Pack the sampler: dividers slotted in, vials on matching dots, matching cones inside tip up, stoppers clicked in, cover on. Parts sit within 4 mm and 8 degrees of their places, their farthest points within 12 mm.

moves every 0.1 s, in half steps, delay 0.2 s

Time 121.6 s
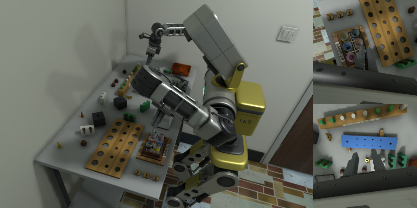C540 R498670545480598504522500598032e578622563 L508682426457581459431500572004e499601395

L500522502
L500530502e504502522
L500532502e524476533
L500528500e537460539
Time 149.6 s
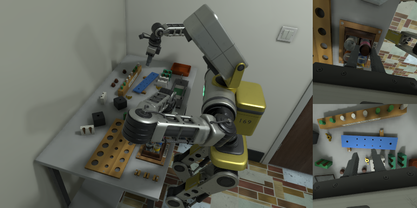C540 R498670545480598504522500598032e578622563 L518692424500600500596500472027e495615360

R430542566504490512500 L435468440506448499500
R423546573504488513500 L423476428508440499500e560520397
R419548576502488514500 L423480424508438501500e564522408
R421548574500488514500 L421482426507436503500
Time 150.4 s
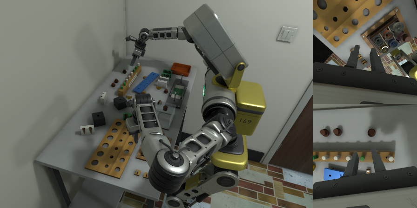C540 R469688572465594502507500600032e559627559 L492678400496599509589499545027e516620326

R486530514 L421480426503438508500
R495516505500498502500 L421480428503438508500
L426482429503440508500e511498494
L435486440501450506500
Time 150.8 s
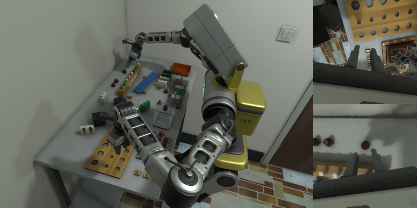C540 R463696579460592501503500600032e552632557 L475674383488599510559499580027e523625319

R500500500 L450488454501462506500
L471494474501478504500
hold
hold
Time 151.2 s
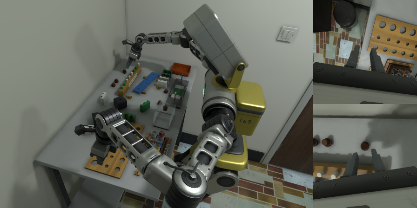C540 R462697579460591501502500600032e552633557 L461671370481598506525499597027e525624319

hold
hold
R480510501500500500495
R464522500
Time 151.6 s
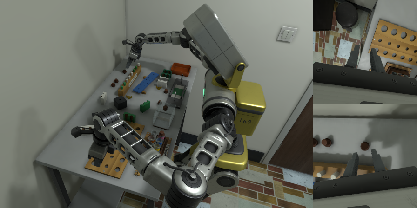C540 R462697579460591501502500600032e552633557 L459671369480598505521499598027e525624319

R467532499
R482536501500500502500
R494532501
R498524500
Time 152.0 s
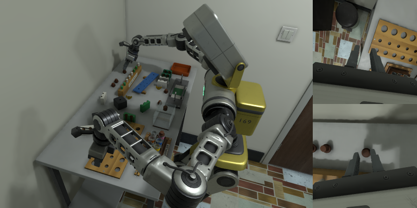C540 R457701578460592501502500600027e545636553 L459671369480598505522499598027e525624319

R500512500
hold
R500500500
hold
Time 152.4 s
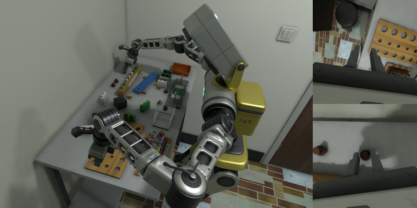C540 R456706579459591501502500600027e544639552 L459671369480598505522499598027e525624319

R500500500500500500473
hold
hold
R500500500
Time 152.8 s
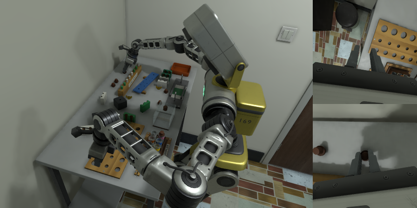C540 R456706579459591501502500600017e544639552 L459671369480598505522499598027e525624319

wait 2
R500474498
R501444494
R506424477500498500500e520452513
R513420455500496498500e535446515
R521426428500494498500e545448517
